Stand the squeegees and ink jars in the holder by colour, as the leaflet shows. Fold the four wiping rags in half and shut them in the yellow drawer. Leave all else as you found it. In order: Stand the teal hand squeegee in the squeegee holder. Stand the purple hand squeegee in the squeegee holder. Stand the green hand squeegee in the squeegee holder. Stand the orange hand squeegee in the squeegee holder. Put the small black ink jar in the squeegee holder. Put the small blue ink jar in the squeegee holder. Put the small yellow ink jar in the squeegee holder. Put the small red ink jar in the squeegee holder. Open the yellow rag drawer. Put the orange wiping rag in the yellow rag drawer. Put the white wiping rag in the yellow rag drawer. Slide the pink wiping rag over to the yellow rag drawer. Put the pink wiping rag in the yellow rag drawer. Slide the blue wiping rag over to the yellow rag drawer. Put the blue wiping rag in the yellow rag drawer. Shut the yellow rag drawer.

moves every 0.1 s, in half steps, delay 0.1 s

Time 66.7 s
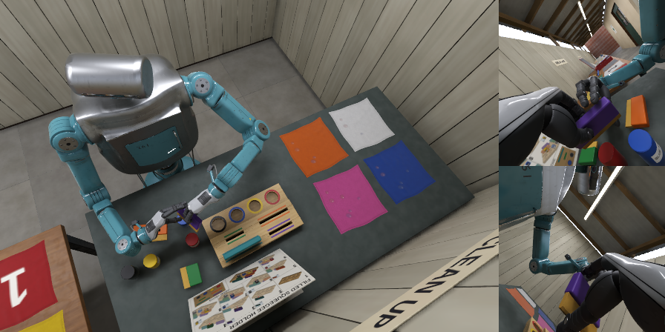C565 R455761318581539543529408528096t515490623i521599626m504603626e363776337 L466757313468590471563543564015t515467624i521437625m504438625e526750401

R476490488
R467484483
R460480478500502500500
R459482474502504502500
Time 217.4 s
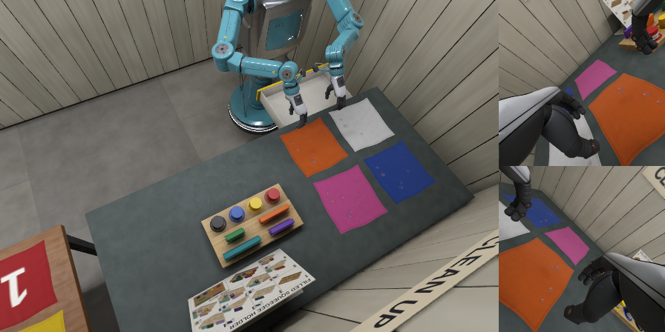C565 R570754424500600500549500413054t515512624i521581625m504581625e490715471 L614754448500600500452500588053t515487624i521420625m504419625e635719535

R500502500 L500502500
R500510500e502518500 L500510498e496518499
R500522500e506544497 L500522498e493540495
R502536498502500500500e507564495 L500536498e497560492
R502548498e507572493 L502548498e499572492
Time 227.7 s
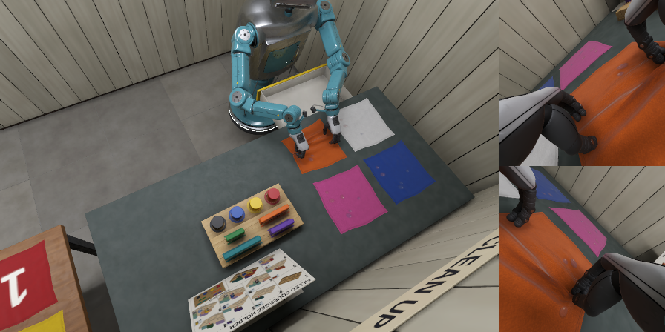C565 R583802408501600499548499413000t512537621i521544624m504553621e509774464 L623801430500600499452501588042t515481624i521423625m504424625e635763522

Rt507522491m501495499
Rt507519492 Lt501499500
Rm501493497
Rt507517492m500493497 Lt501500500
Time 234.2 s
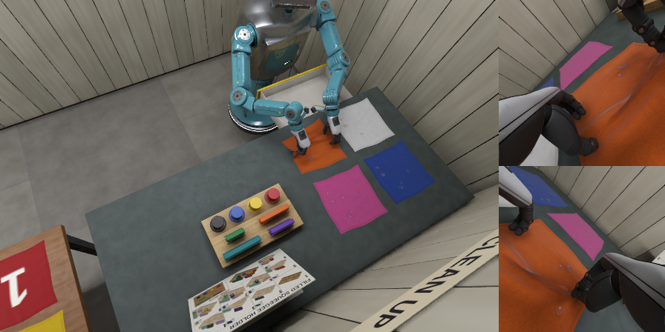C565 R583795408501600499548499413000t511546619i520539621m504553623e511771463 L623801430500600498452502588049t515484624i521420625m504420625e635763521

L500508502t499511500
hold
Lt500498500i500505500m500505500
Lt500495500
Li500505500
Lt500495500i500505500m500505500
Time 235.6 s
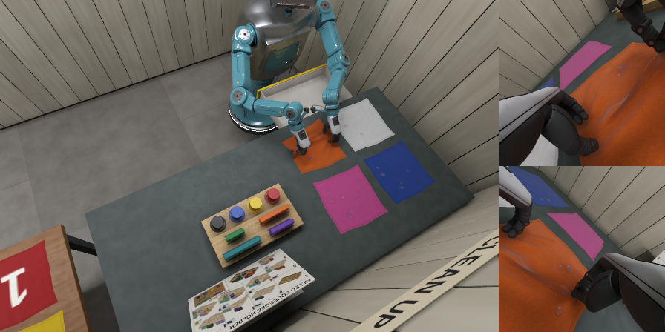C565 R583795408501600499548499413000t511546619i520539621m504553623e511771463 L623801430500600499452501588036t514485624i521434626m504433625e635763521

Li500506500m500505500
L502506500i500507500m500505500
Li500506499m500505500
L500508502i500502499m500505500
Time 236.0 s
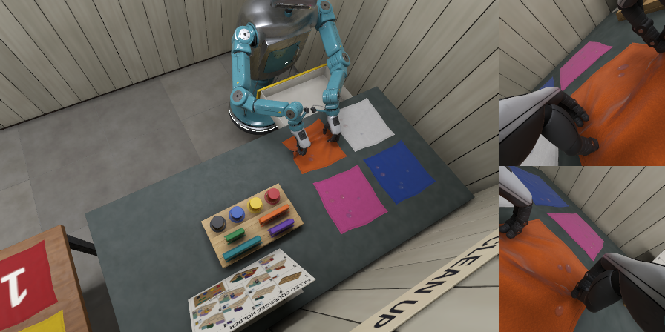C565 R583795408501600499548499413000t511546619i520539621m504553623e511771463 L623801430500600498452502588031t515484624i521437626m504439625e635763522

Lm500505500
L500508502i500502499m500505500
Lm500505500
Lm500505500
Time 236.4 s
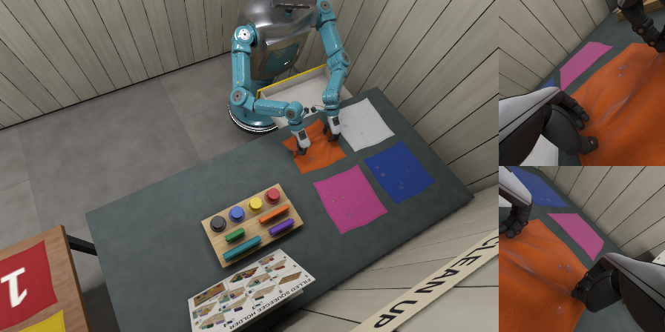C565 R583795408501600499548499413000t511546619i520539621m504553623e511771463 L623801430500600498452502588026t515483624i521438626m504445625e635763522

L500510500m500506500
Lt500490499i500505498m500503498
Lt501477495i499513495m500506496
L499508504t503467490i499519492m501510494
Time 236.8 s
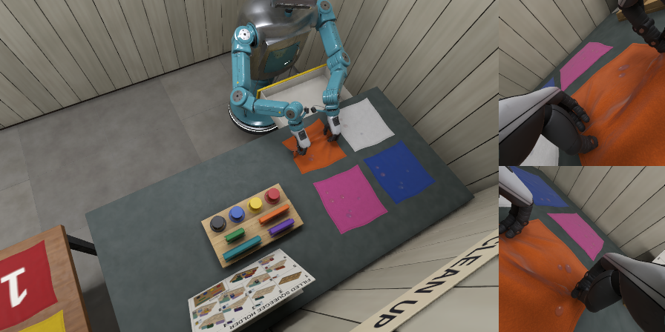C565 R583795408501600499548499413000t511546619i520539621m504553623e511771463 L623801430501600498452502588020t515480624i521442625m504449625e635763521

Lt503467489i499517493m501509495
Lt502479492i499511495m500507497
L502502500i499512495m500507497
Lt502478492i499514495m500508498
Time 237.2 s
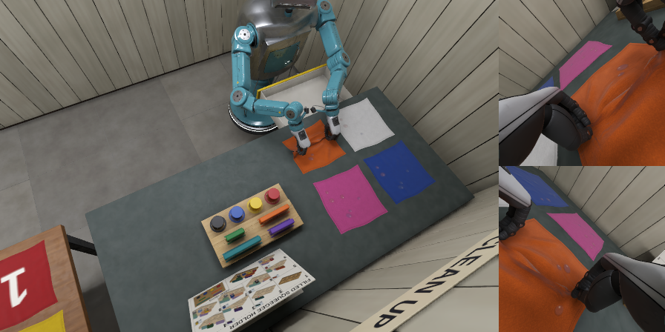C565 R583795408501600499548499413000t511546619i520539621m504553623e511771463 L623802430500600498452502588000t515465621i519450622m504455622e635764522

Li501515494
Lt504476490i502516493m501509496
L500504500t503474489i500517492
hold
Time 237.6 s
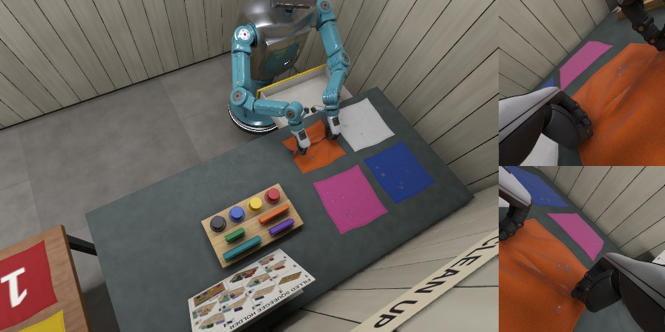C565 R583795408501600499548499413000t511546619i520539621m504553623e511771463 L623802430500600498452502588000t516465622i521452623m505456623e635764522

Lt503473489i498518492
Lm501507496
hold
Lt504472488i498519491
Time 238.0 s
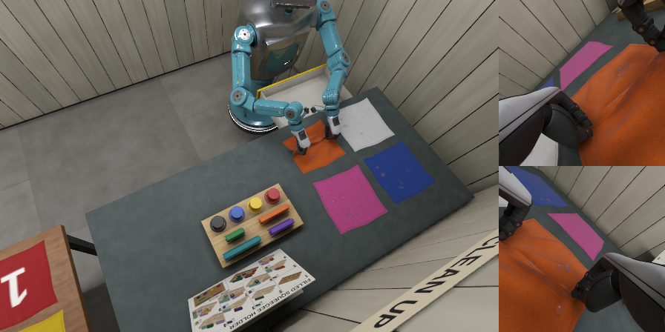C565 R583795408501600499548499413000t511546619i520539621m504553623e511771463 L623801430500600498452502588000t515465623i521453624m504457623e635764522

hold
Li498519490
R500496500 L500502502t504470487i498519490
R500490500 L500494502e506488499
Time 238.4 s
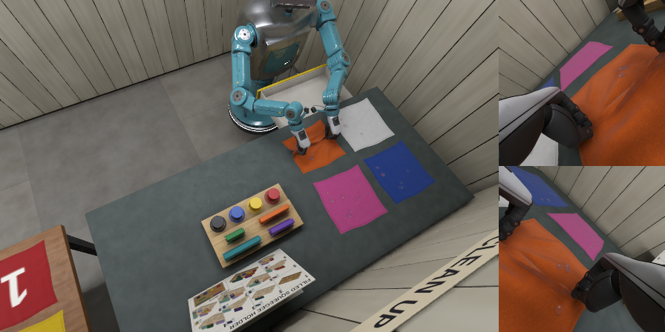C565 R583795408501600499548499413000t511546619i520539621m504553623e511771463 L623801430500600498452502588000t515466623i521453624m505457624e635763522

R500482500 L500482500e508474497
R500476500 L500468500e509466494
R500470500 L500458500e509464494
R500464500 L502454500e507460495
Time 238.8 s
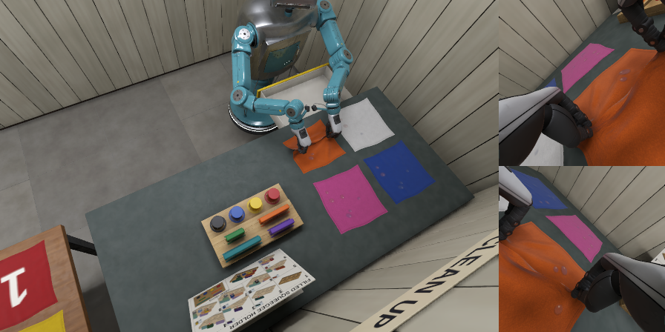C565 R583791408501600499548499413000t511546619i520539621m504553623e511769462 L623797430501600498452502588000t515465623i521453625m505457624e637759521

R500460502 L500454500502500500500e503456495
R498460502 L498454502e503456495
R498462502 L498454502e504460497
R498462502 L500454502e504460499
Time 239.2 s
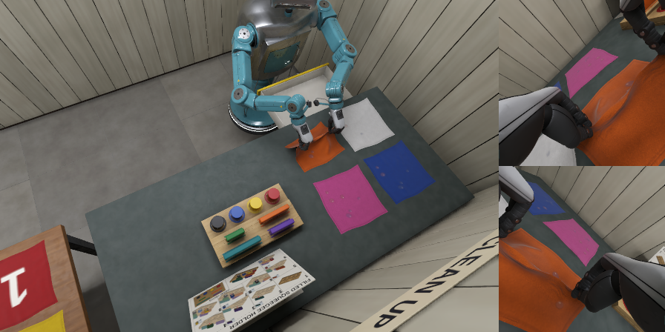C565 R583782408501600499548499412000t511546619i520539621m504553623e512765461 L623787430501600499452501588000t515465623i521453625m505457624e638750520

R499460504 L498454502e500458500
R498462502 L498454502e500458502
R500460502 L498454502e498458502
R500462502 L498456502e496458503
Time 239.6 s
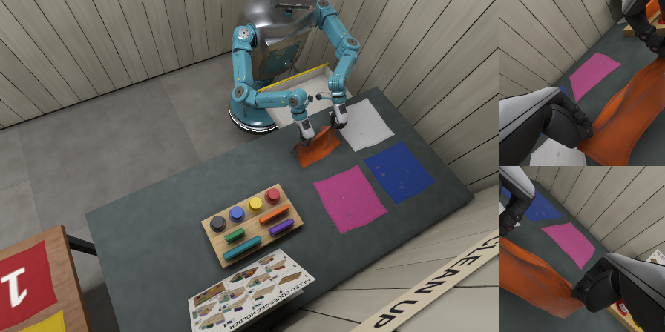C565 R582774408501600499548499412000t511546619i520539621m504553623e513761460 L623777431501600499452501588000t515465623i521453625m505457624e638741520

R498462502 L498454502e494458503
R498464502 L499456504e494462503
R498470502 L498462502e492468503
R498476502 L498470502e492476501
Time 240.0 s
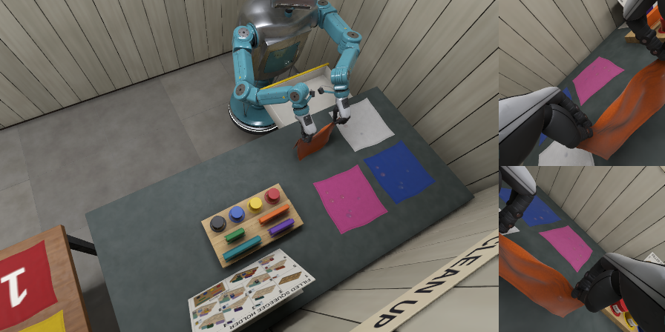C565 R582766409501600499548499412000t511546619i520539621m504553623e515757459 L623767431501600499452501588000t515465623i521453625m505457624e637733521

R498486500 L498480500
R500492500 L500488500
hold
hold
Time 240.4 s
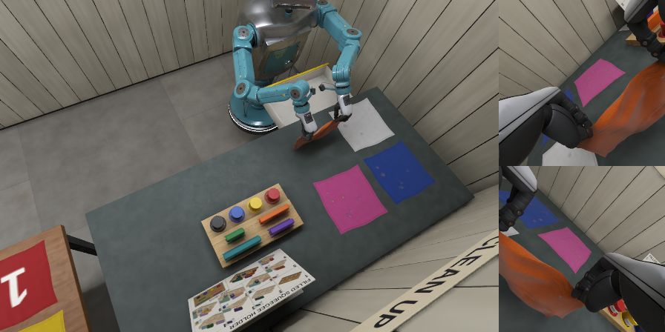C565 R582763409501600499548499412000t511546619i520539621m504553623e516754459 L623763432501600499452501588000t515465623i521453625m505457624e636729521

hold
hold
hold
R500500500
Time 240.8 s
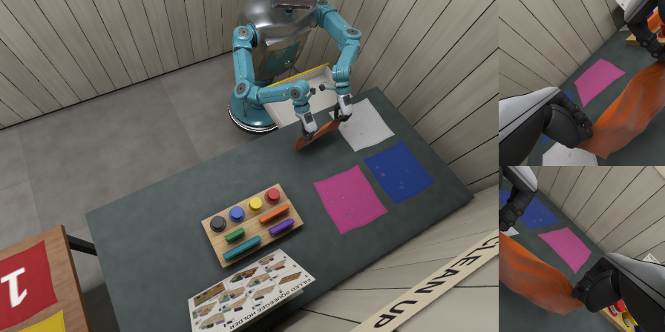C565 R582763409501600499548499412000t511546619i520539621m504553623e516754459 L623763432501600499452501588000t515465623i521453625m505457624e636729521

hold
hold
hold
hold
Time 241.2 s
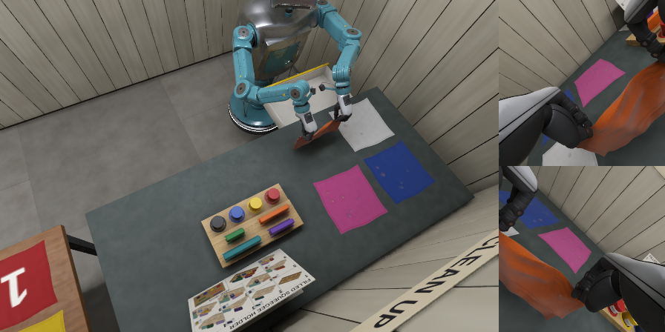C565 R582763409501600499548499412000t511546619i520539621m504553623e516754459 L623763432501600499452501588000t515465623i521453625m505457624e636729521

hold
hold
hold
hold
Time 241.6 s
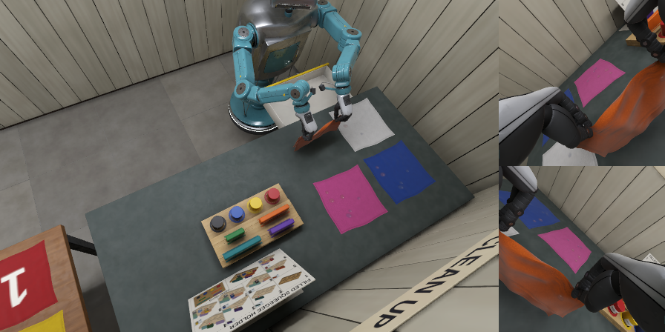C565 R582763409501600499548499412000t511546619i520539621m504553623e516754459 L623763432501600499452501588000t515465623i521453625m505457624e636729521

hold
hold
hold
B496500500
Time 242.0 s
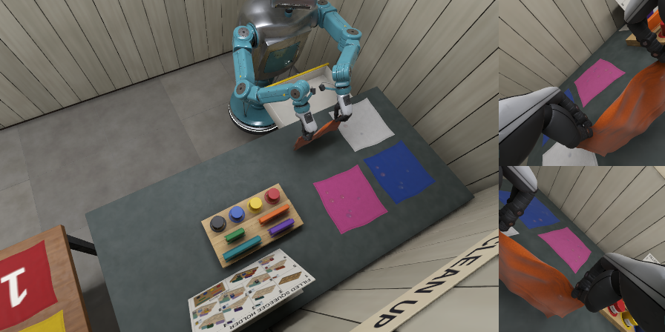C565 R582763409501600499548499412000t511546619i520539621m504553623e516754459 L623763432501600499452501588000t515465623i521453625m505457624e636729521

B486500500
B472500500
B459500499
B449500499
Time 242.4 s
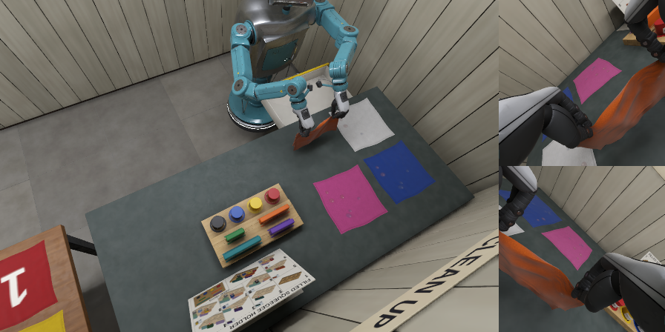C565 R578763416501600499548499412000t511546619i520539621m504553623e513754464 L619764439500600499452501588000t515465623i521453625m505457624e633729527

B443500499
B440500500
B441500500
B445500499
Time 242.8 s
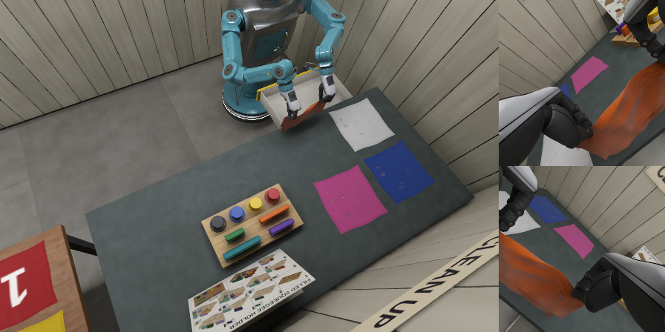C565 R565763439501600499548499412000t511546619i520539621m504553623e501754486 L606763461501600499452501588000t515465623i521453625m505457624e621729548

B452500499
B462500500
B474500500
B488500500
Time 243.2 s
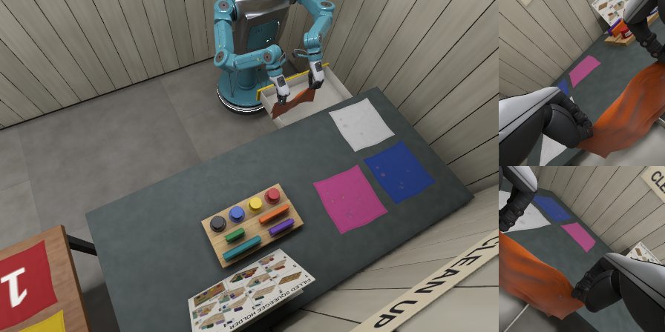C565 R555763457501600499548499412000t511546619i520539621m504553623e490754505 L596763479501600499452501588000t515465623i521453625m505457624e611729567

hold
hold
hold
hold
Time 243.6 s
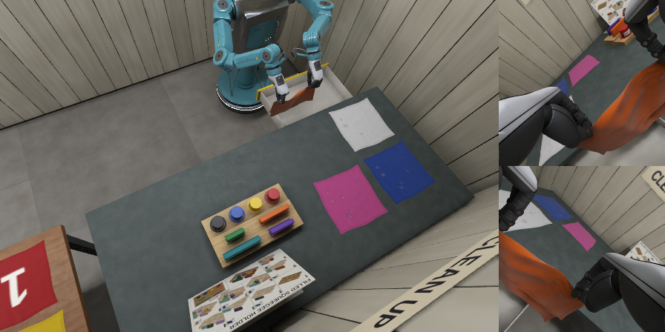C565 R555763457501600499548499412000t511546619i520539621m504553623e488754507 L596764479501600499452501588000t515465623i521453625m505457624e609729569

hold
hold
R500500500
R500500502 L500500502
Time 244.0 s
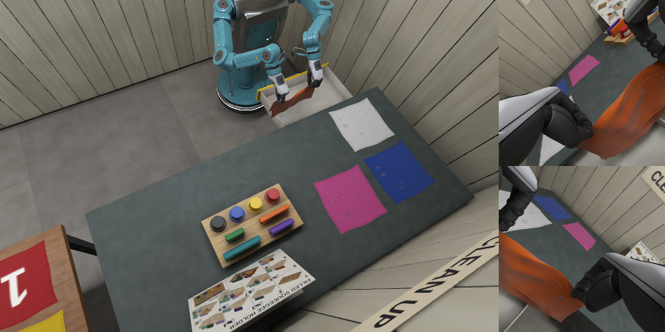C565 R555763457501600499548499412000t511546619i520539621m504553623e488754507 L595763480501600499452501588000t515465623i521453625m505457624e609729569

R503500508 L503500508
R507502517 L507502517
R511504531502500502500 L511504531502500502500
R515506544 L517506544
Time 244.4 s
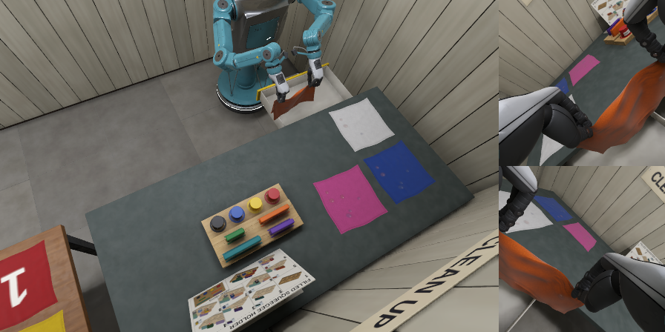C565 R556763460501600499548499412000t511546619i520539621m504553623e488755507 L596764482501600499452501588000t515465623i521453625m505457624e612729570

R521508555502500502500 L523506555502500502500
R524510561502500502500 L524508563504500501500
R524508563505498503500 L525508565
R523510563 L523510563504498501500
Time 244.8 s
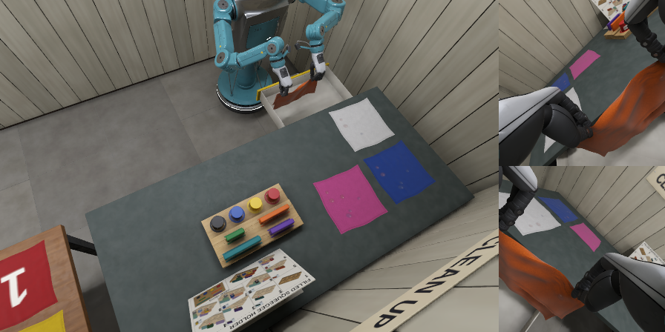C565 R560765472500600501548501412000t511546619i520539621m504553623e490758508 L601765494500600501452499588000t515465623i521453625m505457624e625730576

R519514564502500502500e500496500 L518512562505498503500e551502538
R512518561502500502500e485486496 L510518561e545502537
R501522557504500501500e475484494 L502524561
R493530556e471488495 L493530558504500501500
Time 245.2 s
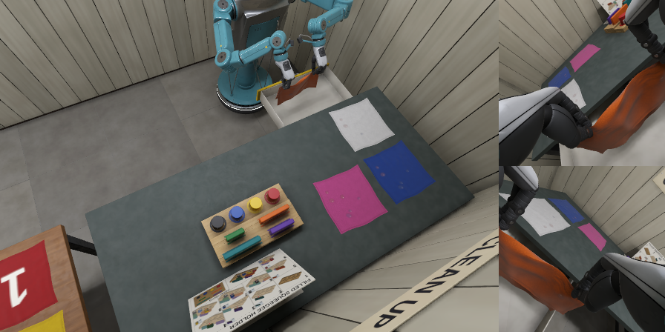C565 R564768486498600502549503413000t511546619i520539621m504553623e491757508 L604768508498600502451497587000t515465623i521453625m505457624e637731585

R487536555e465490496 L489534555
R484536553502500502500e469494499 L484536553
R484538549e473496498 L484538549
R485540543e478504500 L487540543502500502500
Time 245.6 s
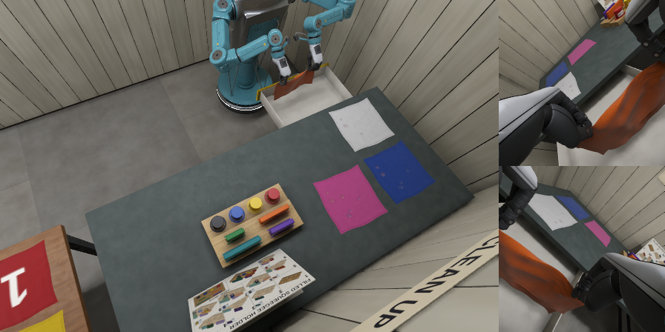C565 R561776497498600504548504413000t511546619i520538621m504553623e484755507 L601776520498600503452496587000t515465623i521453625m505457624e643734590

R489542530e484514503 L489542532
R491540522 L491540522
R494536513 L492538513502500500500
R495532509 L495534509
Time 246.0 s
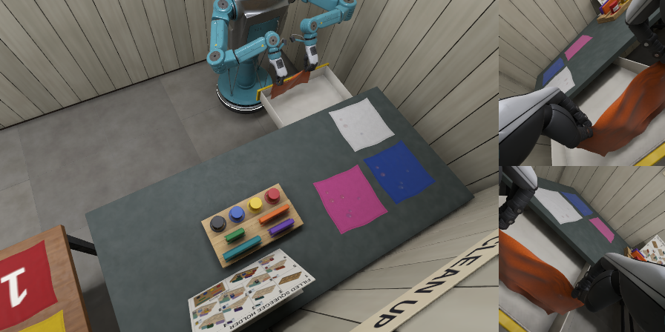C565 R558784504498600504548505413000t511546619i520538621m504553623e480758508 L599784526497600504452495587000t515465623i521453625m505457624e645739592

R497522505 L497522505
R498512502 L498510502
L498504500
R500502500 L500502500
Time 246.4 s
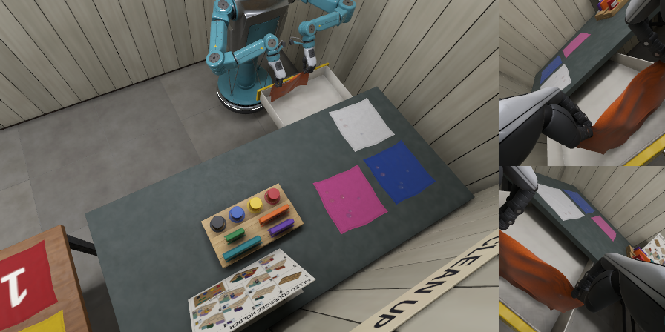C565 R558788505498600504549505413000t511546619i520538621m504553623e479761508 L598788527498600505451495587000t515465623i521453625m505457624e646741592

hold
hold
hold
hold
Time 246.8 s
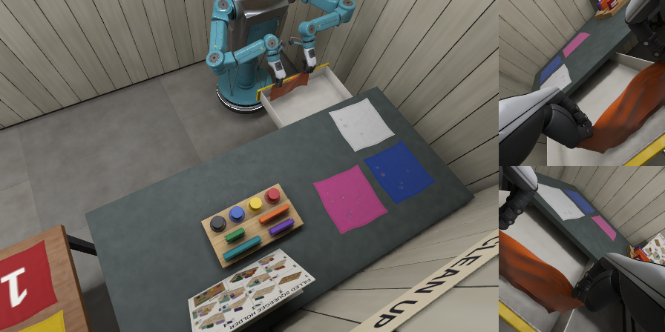C565 R558789505498600504549505413000t511546619i520538621m504553623e479761508 L598789527498600505452495587000t515465623i521453625m505457624e646741592

hold
hold
hold
hold
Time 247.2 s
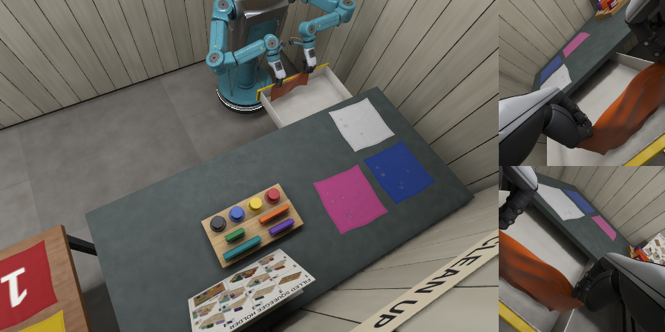C565 R558789505498600504548505413000t511546619i520538621m504553623e479761508 L598789527497600505452494587000t515465623i521453625m505457624e646741592

hold
hold
hold
hold
hold
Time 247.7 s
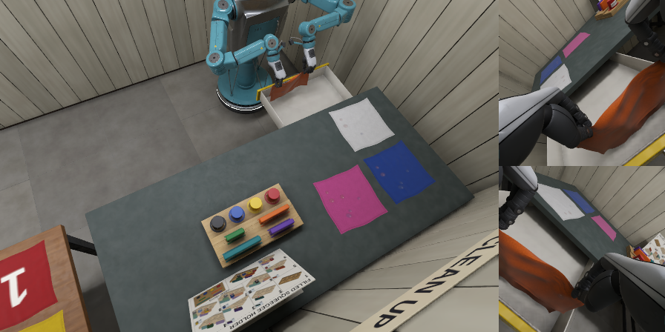C565 R558789505498600504549505413000t511546619i520538621m504553623e479761508 L598789527497600505452495587000t515465623i521453625m505457624e646741592

hold
R500502498 L500502500
R502506498 L500504498
R503512495 L502508498
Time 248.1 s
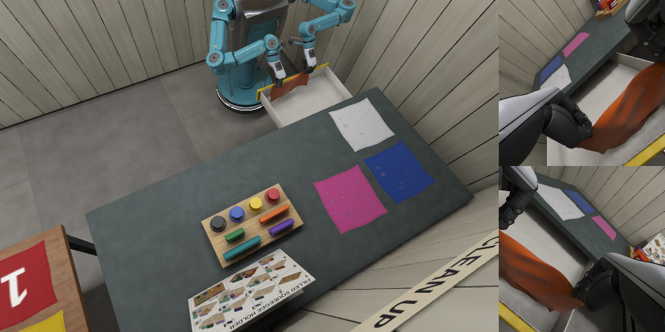C565 R558789504498600504549505413000t511546619i520538621m504553623e479761508 L598789527498600505452495587000t515465623i521453625m505457624e646742592

R503518495 L501512496
R505520493 L503516495
R506522489 L503518493
R508522487 L507520491498500500500
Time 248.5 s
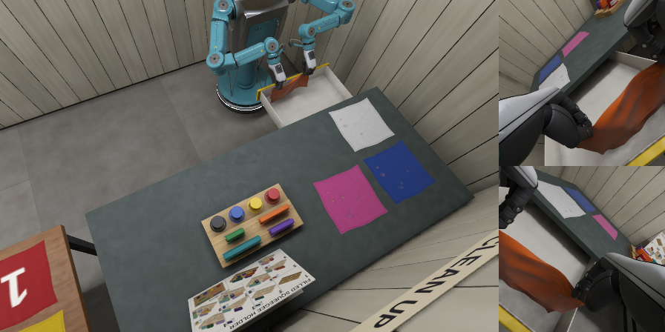C565 R559793503498600504549505413000t511546619i520538621m504553623e478763509 L599792526498600505452494587000t515465623i521453625m505457624e646743592

R508522485 L507520491
R509520482 L506518489
R509518482500502500500 L504518487
R509518482 L504518487
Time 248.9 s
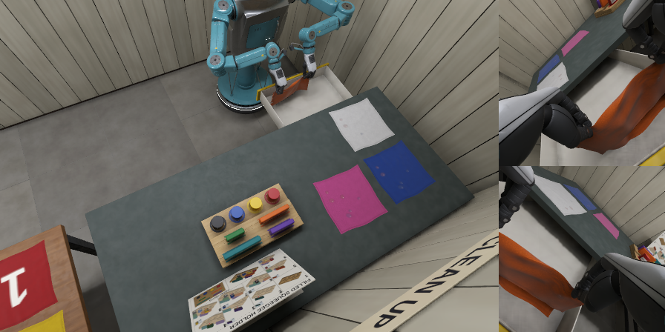C565 R561797500497600504548505413000t511546619i520538621m504553623e479765509 L600796524497600504452495587000t515465623i521453625m505457624e646745592

R509520482 L506518489
R510518484 L507514491
R508514489 L505512493
R505510491 L503508493
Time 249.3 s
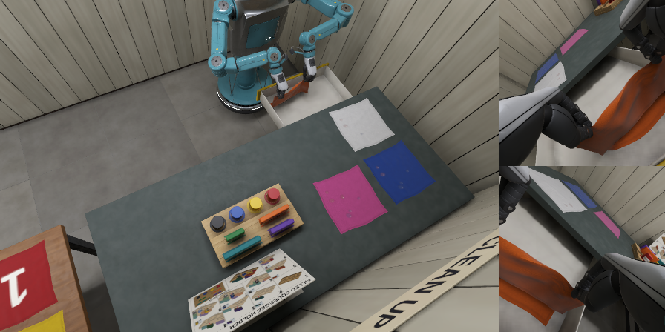C565 R563801496497600505548505412000t511546619i520538621m504553623e480766510 L601799521497600504452495587000t515465623i521453625m505457624e645748591

R503506495
hold
L500500500
hold
hold
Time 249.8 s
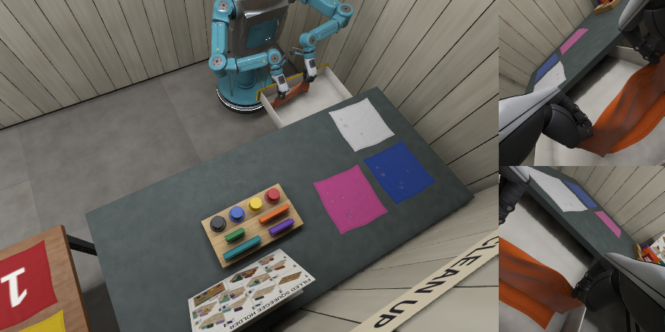C565 R563802495497600505548505412000t511546619i520538621m504553623e481767510 L601800521497600504452495587000t515465623i521453625m505457624e645748591

hold
R498500500
R496500503
R495502509 L498502502
R494502513
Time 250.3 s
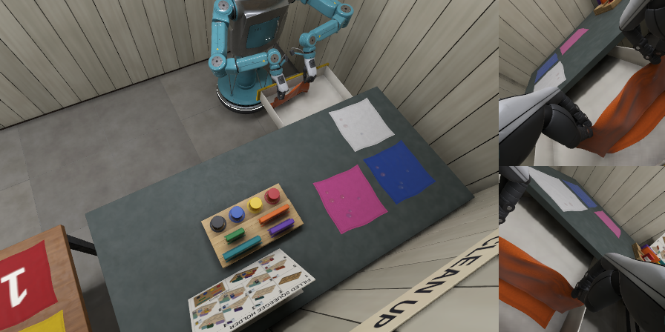C565 R563802495497600504548505412000t511546619i520538621m504553623e480767510 L601800521497600504452495587000t515465623i521453625m505457624e645748591

R491502518 L498504502
R489502522 L498504502
R489504522 L499504504
R487504522e490498500 L499504504502500500500
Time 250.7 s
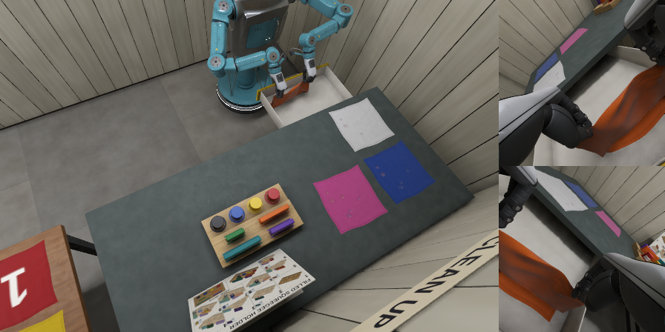C565 R561803499498600504548505412000t511546619i520538621m504553623e479768510 L601801521497600504452495587000t515465623i521453625m505457624e645749591

R487504522 L498506502
R491504520502498500500 L498506502
R494510515 L498506502
R496512511 L500506500e500496500
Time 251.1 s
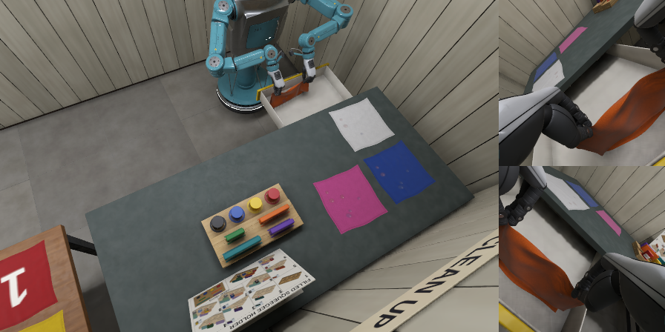C565 R559804504498600505548505413000t511546619i520538621m504553623e477768510 L601802522498600505452494587000t515465623i521453625m505457624e645749591

R497514505 L500506500
R498514502
R500512500 L500502500
L500502500
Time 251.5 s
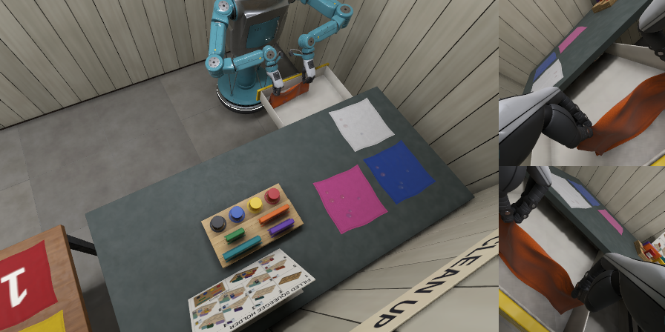C565 R558806505498600505549506413000t511546619i520538621m504553623e476769511 L601803522498600505452494587000t515465623i521453625m505457624e645749591

R500502498
hold
hold
hold
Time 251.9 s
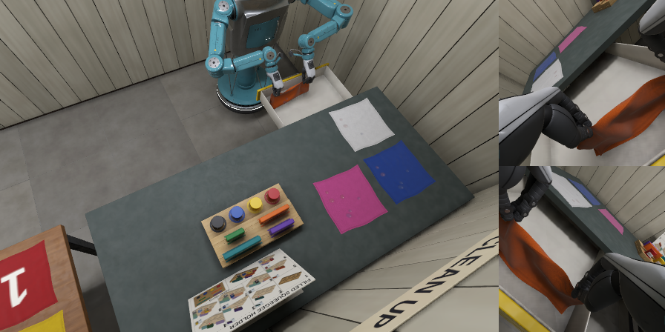C565 R558807505498600505549506413000t511546619i520538621m504553623e476770511 L601803522498600505452494587000t515465623i521453625m505457624e645749591

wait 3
R500502500 L502502498
R502504498 L503504495
R505508493 L505508491
R506510489 L506512487
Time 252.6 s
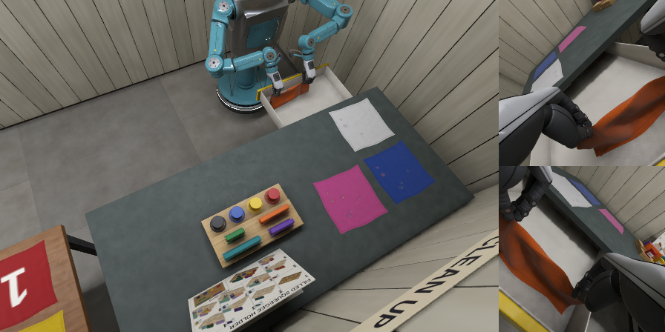C565 R558808505498600505549506413000t511546619i520538621m504553623e476770511 L601804521498600505452494587000t515465623i521453625m505457624e645749591

R508514485 L509518482
R510516484 L511520480
R509518482498502500500 L511520480
R511518482 L511520480498500500500
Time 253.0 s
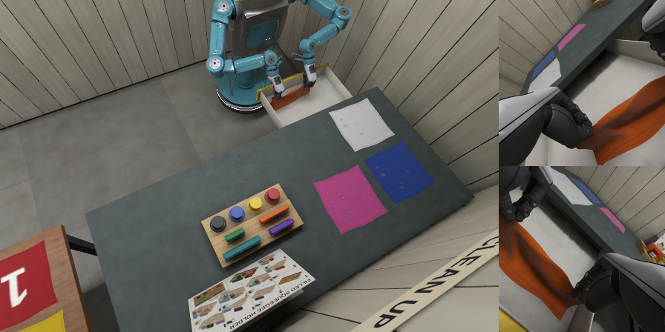C565 R560811501497600505548506413000t511546619i520538621m504553623e477771511 L603808518497600505452494587000t515465623i521453625m505457624e644751590

R511518480 L513520480
R509518480 L513520478
R509518482 L511520478
R509518482498500498500 L511520480
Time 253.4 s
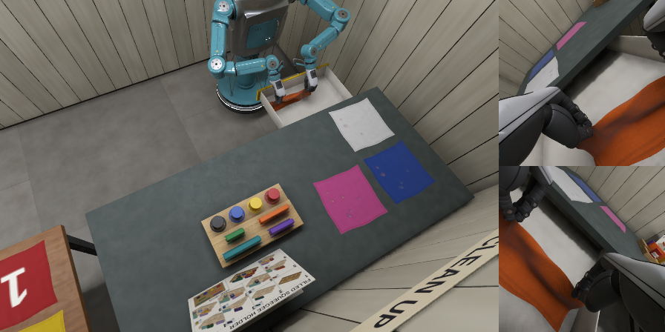C565 R562815497497600505548505412000t511546619i520538621m504553623e478772512 L606812513497600505452495587000t515465623i521453625m505457624e643754589

R511518482 L511522480498500498500
R511518482498500498500 L511522480
R509518482498500498500 L511522480496500499500
R509518482496500499500 L511520480e495504495
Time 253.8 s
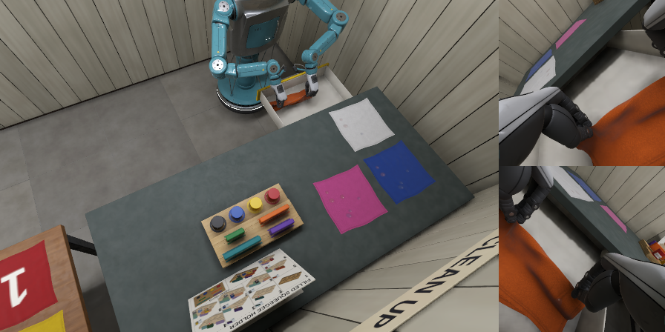C565 R564819493498600503548504412000t511546619i520538621m504553623e480774512 L608816509498600504452496587000t515465623i521453625m505457624e641756588

R509518482 L509522482496500499500
R509520482498500498500e506500501 L509522482
R509518482497500496500 L511522482498500498500
R509518482 L511522480498500498500
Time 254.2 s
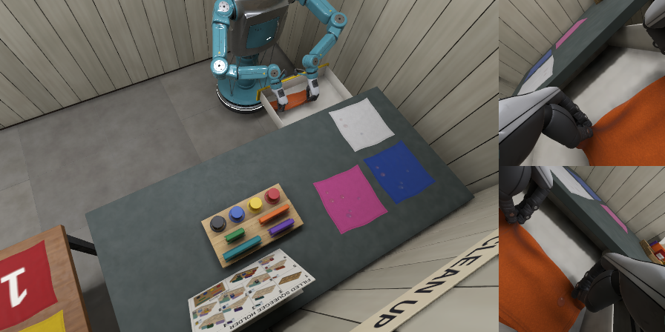C565 R566823489499600501548501412000t511546619i520538621m504553623e481775513 L610821505499600501452498587000t515465623i521453625m505457624e639758586

R509520482498500498500 L509524480
R509518482 L509522482498500498500
R508514487 L510520486
R506512489 L506516487
